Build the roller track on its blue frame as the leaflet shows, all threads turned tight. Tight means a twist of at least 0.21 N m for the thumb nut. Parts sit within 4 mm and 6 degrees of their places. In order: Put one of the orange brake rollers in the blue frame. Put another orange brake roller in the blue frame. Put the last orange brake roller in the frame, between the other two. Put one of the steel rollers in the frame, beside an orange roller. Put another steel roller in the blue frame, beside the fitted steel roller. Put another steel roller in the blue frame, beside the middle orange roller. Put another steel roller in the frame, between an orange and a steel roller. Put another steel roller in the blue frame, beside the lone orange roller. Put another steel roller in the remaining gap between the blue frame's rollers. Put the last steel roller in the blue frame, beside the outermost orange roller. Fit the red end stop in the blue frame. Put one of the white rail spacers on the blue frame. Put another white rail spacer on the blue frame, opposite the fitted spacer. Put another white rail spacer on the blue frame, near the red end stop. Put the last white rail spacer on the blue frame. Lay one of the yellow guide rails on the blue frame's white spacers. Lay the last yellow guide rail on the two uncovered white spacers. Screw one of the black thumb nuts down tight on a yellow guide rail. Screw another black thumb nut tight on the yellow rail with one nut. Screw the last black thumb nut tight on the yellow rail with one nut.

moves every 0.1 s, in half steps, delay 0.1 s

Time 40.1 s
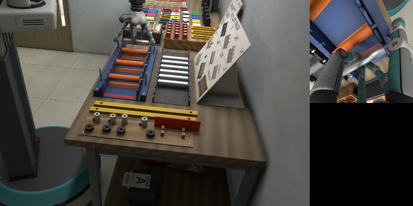C534 R484639590500600493509507599023t500479646i599467640m510516645r490516645l410471645e430494567

hold
hold
R499512498t500522487m500483492r500483492
R500526500
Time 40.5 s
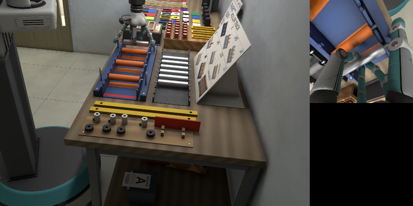C534 R484639590500600493509507599023t500479646i599467640m510516645r490516645l410471645e430494567

R500528500m501484492r499483492l501500500
R499522498
R499512496m502484493r498483493
hold
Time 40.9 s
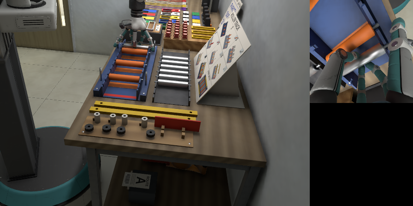C534 R484645590500600493509507599023t500479646i599467640m510516645r490515645l411471645e433497568

hold
Rt500518490m498490495r503489495
Rt500506497m501496498r500495498
Rt500499500m501500500r499500500
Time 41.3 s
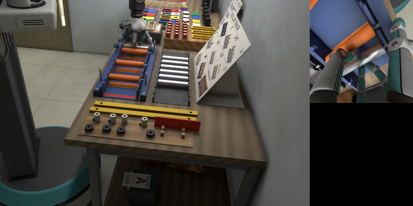C534 R484645590500600493509507599024t500478646i599467640m510516645r490516645l412471645e434498568

Rm501500500r499500500
Rt500500499m501500500r499500500
Rt500500499m501501500r499500500
Rt500498500i502500499m503503500r497503500l497499499
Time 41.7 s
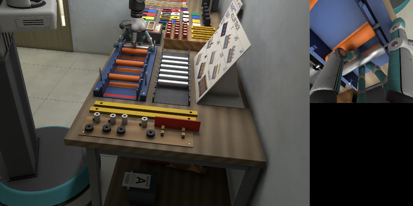C534 R484645590500600493509507599027t500476646i599467640m511517645r489517646l411471645e434498568

Rt500497500m503503500r496503500
Rm502502500
Ri505498496m502501501l490497495
R497496499i508497494m502501501r499501501l485495491
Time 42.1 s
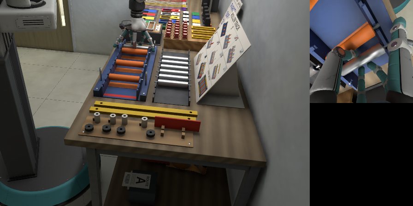C534 R484645590500600493509507599034t500473646i601467639m513520645r486520646l408470644e434498568

R499478498
R499458498i506498495m501501501r499501501l491497493
R505438496i505498495m501501501l493498494
R514430491i504499496l494498495
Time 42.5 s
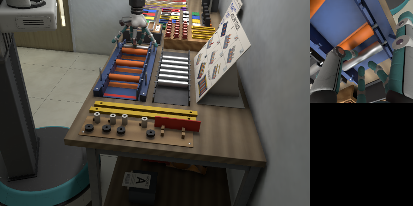C534 R484639590500600493509507599036t500473646i609465633m515521646r485521647l394466635e432495567

R545438482496498501500l495498496
R573454473494500502500i502499498l497499497
R595474468492500500500i502499498
R602488464492500500500
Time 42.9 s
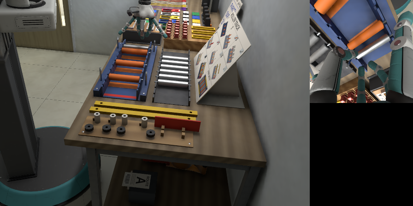C534 R495628586499600490509510599037t500473646i608465633m516521647r485521647l388464630e430492563

R602496464492500500500i504499496l496499496
R601500462492500500500l496499496
R599506463491500499500i503499498
R596514464491500499500
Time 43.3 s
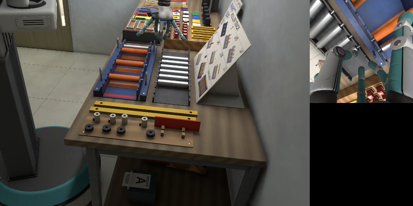C534 R520628578498599483509517598037t500473646i608465633m516521647r485521647l390465632e444505561

R579534471494500500500i504499496
R557550480496500499500
R530556489
R509550495
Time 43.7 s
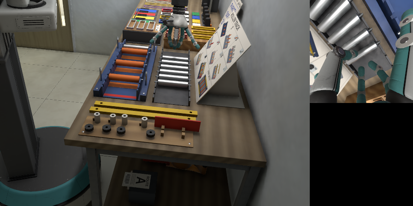C534 R533636573497598480509521597037t500473646i612464630m516521647r485521647l391465632e452517561

R499530498
R497510499
hold
hold
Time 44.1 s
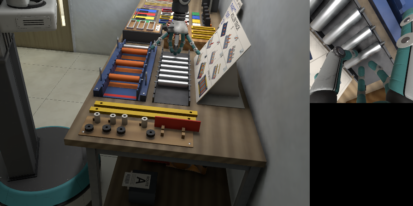C534 R533641573498598479509521597037t500473646i612464629m516521647r485521647l391465633e454522562

R499518498
R499538498
R499542498
R499530498
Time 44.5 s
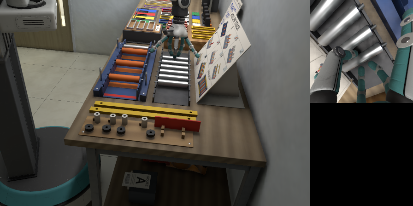C534 R533647573498598479509521597037t500473646i612464629m516521647r485521647l391465633e455525562

R497516497
hold
hold
hold
Rt500501500m499499500r501499500
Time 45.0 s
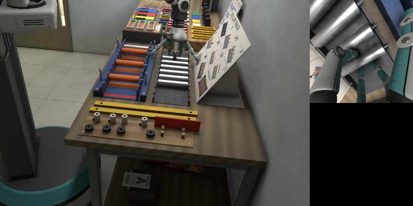C534 R533650573498598479509521597037t500473646i612464629m516521647r485521647l391465633e456528562

Rt500505500m497496500r503496500
hold
Rt500505500m497496500r503496500
Rt500501500r501498500
Rt500508496i498501502m496494496r504494496l498499498
Rt500516491i495502504m492488492r508488492l501500500
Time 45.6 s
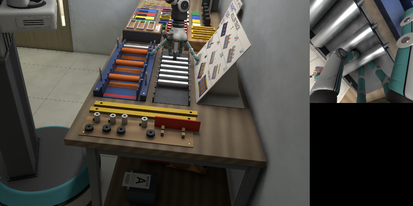C534 R533650573498598480509521597029t500477647i612464629m513518647r487518647l391465633e456527562

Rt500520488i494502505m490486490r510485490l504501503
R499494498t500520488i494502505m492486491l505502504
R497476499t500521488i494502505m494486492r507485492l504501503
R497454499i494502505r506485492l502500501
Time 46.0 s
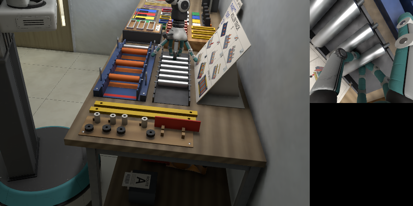C534 R533649573498598479509521597023t500479646i606466635m509516644r491516645l398467639e456527562

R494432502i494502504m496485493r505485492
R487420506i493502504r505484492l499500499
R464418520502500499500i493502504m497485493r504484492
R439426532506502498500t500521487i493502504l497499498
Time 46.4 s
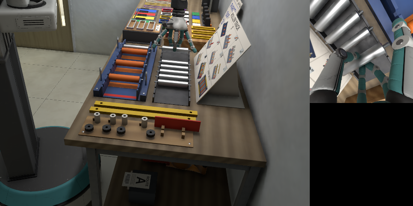C534 R530633575498598480509520598022t500479646i597469641m509516645r491516645l404469643e450515562

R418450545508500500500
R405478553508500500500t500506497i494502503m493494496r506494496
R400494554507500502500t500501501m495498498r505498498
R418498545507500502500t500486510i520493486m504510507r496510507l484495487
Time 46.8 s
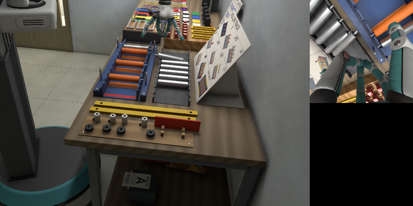C534 R514627585500599485509515598000t500495637i592470644m507505640r493505640l403468642e441503563

R458498521i517494489r495510506l488496491
Rt500490506r496508505l490497492
Rt500496502i508498493
R497498499500500500500t500499500l496499497
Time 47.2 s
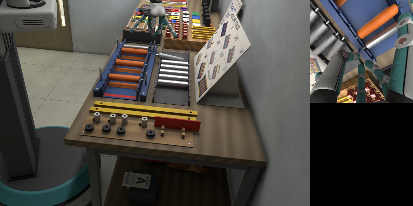C534 R506627589499599487509513599020t500482646i608465633m511514647r489514647l392465634e436498565

Rr500501500
Rl496499496
R501498496m500501500l497499497
R511496488500498500500t500496500m502504500r498504500
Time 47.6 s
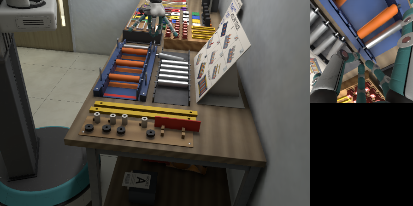C534 R506627589499599487509513599021t500481646i613464629m511515647r489515647l389464630e436498565

R523494478499494503500t500493500m504506499r495506500
R540494467495490506500t500491500m505507500r495507500
R552496459496488508500r496505500
R562502451494486508500
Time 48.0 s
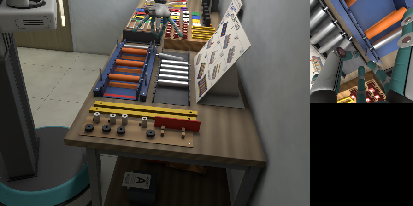C534 R514626583496599485502515599037t500473646i613464629m515521647r485521646l388464629e440502563

R571508444492484509500
R565526448492484509500
R552544459495488506500
R531554473497492503500
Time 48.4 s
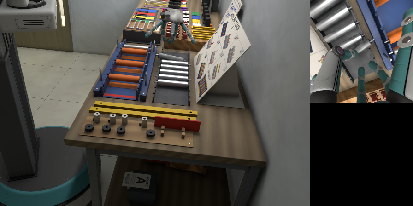C534 R526630574492598480491520598040t500472646i613464629m516522647r484522646l388464629e448511561

R515552487
R503534495
R499512498
hold
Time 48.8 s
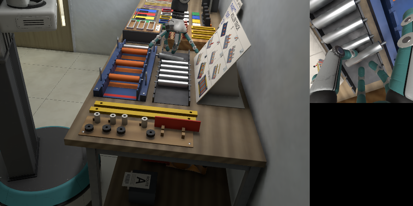C534 R529639572492597478489521597040t500472646i613464629m516523647r484522646l388464629e453521561

hold
R498520501
R498540501499502498500
R497546499
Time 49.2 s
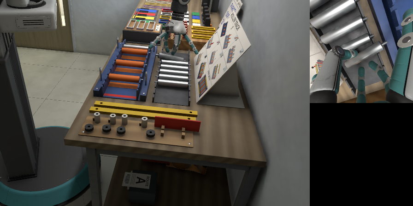C534 R529644572492597478489521597040t500472646i613464629m516523647r484522646l388464629e454523562

R499534498
R499518498
hold
R497498499
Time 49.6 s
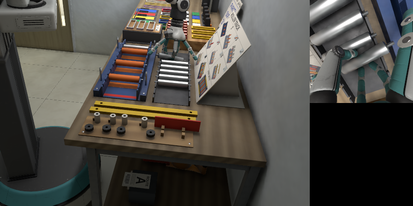C534 R529649572492597478490521597040t500472646i613464629m516523647r484522646l388464629e456526562

hold
Rt500501500m499498499r501499500
Rt500504500m497495499r503496500
Rt500508500m497496500
Rt500504500m497496500r503496500
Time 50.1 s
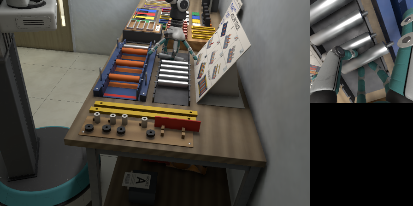C534 R529649572492597478490521597035t500474646i613464629m515520646r485520647l388464629e456526562

Rt500499500m497497500r503496500
Rt500503499m498498499r502497499
Rt500513494i498500502m494492495r505492495l504501503
Rt500522488i495501504m491487491r508488491l506502505
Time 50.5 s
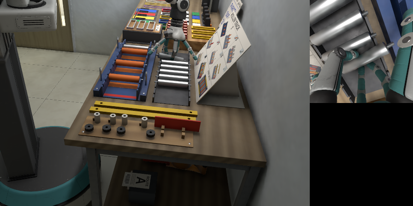C534 R529649572492597478490521597029t500475647i613464629m512517647r487518647l388464629e456526562

R499494498t500522487i494502505m490485490r510485490l506502505
R499478498i494502505m492484490r508485491l506502505
R499458498i494502505l506502505
R496438499i494502505m494484491r506485492l506502504
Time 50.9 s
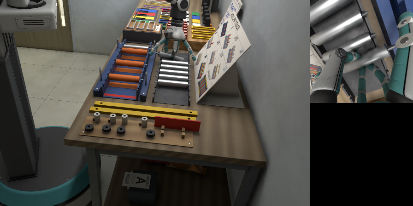C534 R529646572492597478490521597024t500479645i606465634m509517645r490517645l395466635e455524562

R489426504i494502504r505485492l506502504
R470424518504504499500i494502504m495483491l506502504
R448430533506506498500i493502504l507502504
R428452545507508496500t500521488i493502504l507502504
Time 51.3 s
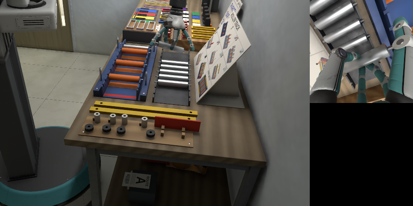C534 R527633574493598479491520598024t500479645i600468639m510517645r490517645l401468640e450515561

R416474553507510496500i493502504m495483491r504485492l507502504
R411490557509512495500i494502503l506502503
R411496557509510495500i495502503m496483491
R411500557509510495500
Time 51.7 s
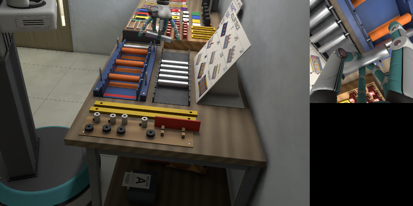C534 R510627585495599485499515599024t500479646i592470643m510517645r490517645l409470644e439501564

R412504555509510495500
R421516550507510496500m496482491r503485493
R435528539506508498500
R458538526504504499500
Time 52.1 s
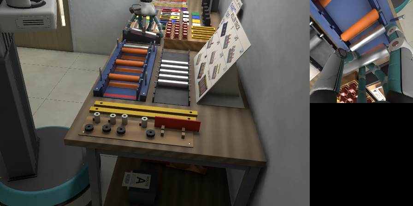C534 R490630599499600491507509599024t500479646i589471645m510516645r491516645l411471645e429494569

R476540512504502499500
R490526503t500522487m497482491r501485493
hold
hold
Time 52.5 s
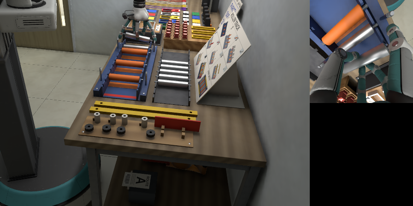C534 R486637601500600493509507599024t500478646i589471645m510516645r491516645l411471645e430496571

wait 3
Rm498482491r500485494
hold
hold
R499516498501502496500
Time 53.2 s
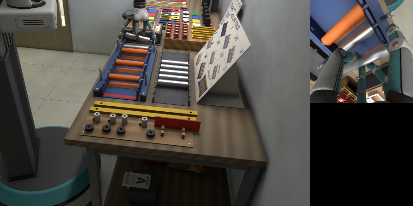C534 R486637601499600493509507599024t500478646i589471645m511516645r490516645l411471645e430496571

R498536501500502492500
R497540499498500492500t501522486r499485494
R497530499
R499516498
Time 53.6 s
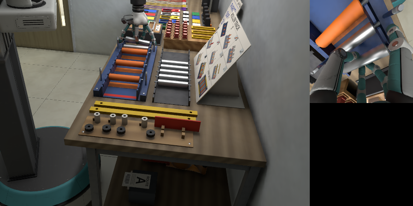C534 R486643602503600492510507599024t500478646i589471645m511516645r490516645l411471645e432499573

R499504498502500499500
Rt501523486m499482491r498485494
hold
Rt501518490m496489494r502492496
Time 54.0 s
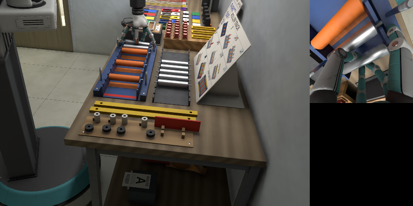C534 R486645602504600493510507599024t500478646i589471645m511516645r490516645l411471645e433500574

Rt500506497m500495498r499496499
Rt500499500m501500500r499500500
Rm501500500r499500500
Rt500500499m501500500
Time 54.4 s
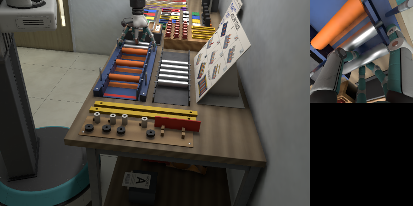C534 R486645602504600493510507599027t500476646i589471645m511517646r490517645l411471645e433500574

Rt500500499m501500500r499501500
Rt500498500m502502500r498502500
Rt500498500m502502499
hold
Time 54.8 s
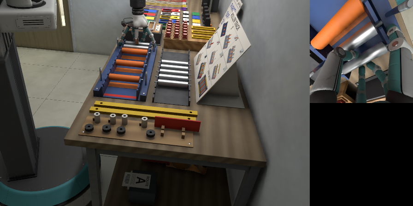C534 R486645602504600493510507599031t500474646i589471645m513519645r488519645l411471645e433500574

Ri509497495m502502500r498502500l491497495
R497494499i515495491m502502501r497502501l487496492
R497478499i518494488r497502501l487496492
R499460496i514495490m502502501l488496492
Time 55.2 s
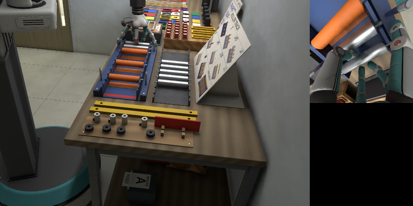C534 R486644602504600493510507599034t500474646i599468640m514520645r486520645l402468640e433500574

R502442493t500499501i510497492r499501501l491497494
R511432488498500501500r499501501l492498494
R534436468496500501500i503499497l493498495
R557452449495500504500
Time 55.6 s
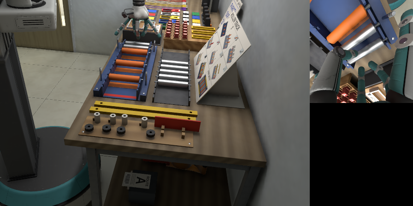C534 R488632600504600492509507599038t500473647i611464631m516522646r484522647l391465633e428494570

R572472436495500504500
R577488430494500502500
R578496427492500502500
R578498427492500502500
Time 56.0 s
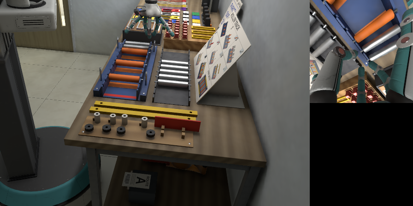C534 R505627585501599487509512599038t500473647i612464629m516522646r484522647l388464630e435496563

R578498427492500502500
R578500429492500502500
R578506429492500502500
R575516432494500500500
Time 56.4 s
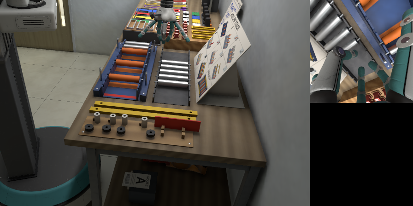C534 R523628569498598482509518598038t500473647i612464629m516522646r484522647l388464630e445505558

R560534444494500500500
R540550460
R521556479
R506550492
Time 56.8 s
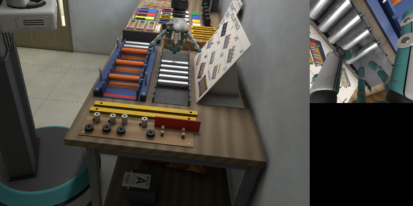C534 R532636561498598480509521597038t500473647i612464629m516522646r484522647l388464630e451514555

R497530499
R498508501
hold
hold
hold
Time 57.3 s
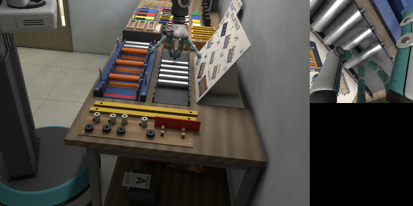C534 R533641561498598479509521597038t500473647i612464629m516522646r484522647l388464630e454519556

hold
R497518499
R497538499
R499542498
R499532498500500500500
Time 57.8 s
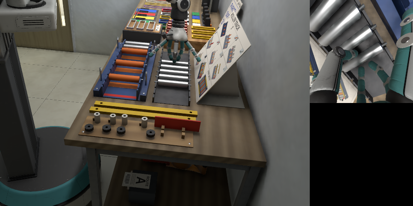C534 R533648561498598479509521597038t500473647i612464629m516522646r484522647l388464630e456523556

R497516499
R497504499
hold
hold
Rt500502500m500499501r501499500
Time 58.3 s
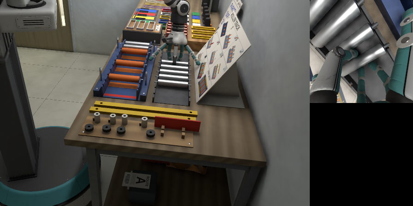C534 R532650561498598479509521597038t500473647i612464629m516522646r484522647l388464630e456524556

Rt500506500m498497501r503496500
Rm497496500
Rt500506500m496495500r503496500
Rt500501500m496495500r503496500
Rt500509495i498500502m496494496r504494496l502500501
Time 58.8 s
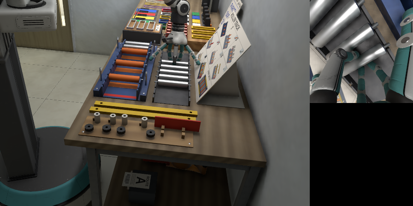C534 R533650561498598479509521597030t500477647i612464629m514519647r486519647l388464630e456524556

R497496499t500517490i495502504m493489492r508488492l506502505
R499480498t500519489i494502505m493488491r508487491l506502505
R499456498i494502505l506502505
R495436497t500520488i494502505m494486493r506485492l506502505
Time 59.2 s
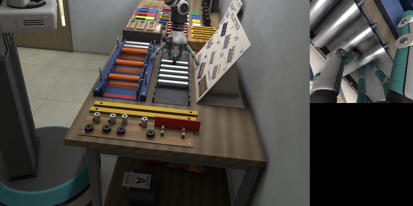C534 R533647561498598479509521597024t500479646i607465634m510517645r490517645l393465634e455521556

R487424498t500521487i494502505m495486492r506485492l506502504
R465420496502500499500t500522487i494502504m495485492r506484492l506502504
R439424492504500501500i494502504r505484492l506502504
R413446490506500500500i493502504l507502504
